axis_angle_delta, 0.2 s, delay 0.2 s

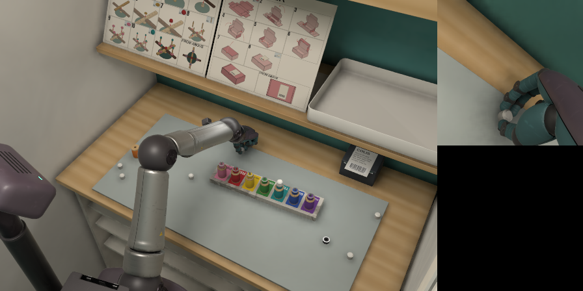R 711 -86 26, 0 0 -100, 98 -21 0, 11, tips 15 34 124, 24 60 125, 6 60 125, -10 41 64, -21 40 58. Base. Camera -416 -421 1277, 65 24 -72, 31 -95 -4

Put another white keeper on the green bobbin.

position: -4.5 -3.2 5.2; rotation: 0.36 -0.91 -0.18 0.1; gripper: 0.0; thumb: 0.1 1.2 -0.4; index: -0.1 -0.7 -0.2; middle: 0.0 -0.6 -0.2; ring: 0.0 0.0 -0.5; little: 0.0 0.0 -0.4
base: 0.0 0.0 0.0
